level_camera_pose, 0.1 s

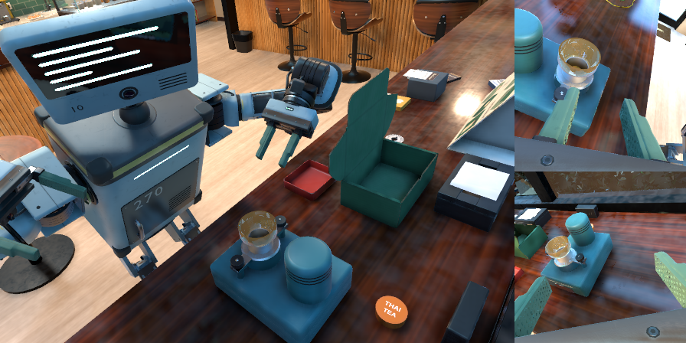R -347 328 365, 89 42 -15, -19 7 -98, 110. L -18 410 592, -49 54 -68, -85 -12 52, 45. Base. Camera 650, -7 60 80, 99 12 0
R413582341589542485481507402110 L496602398451554432415488552045 B500500500

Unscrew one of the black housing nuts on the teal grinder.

L496603396455564437418498557041
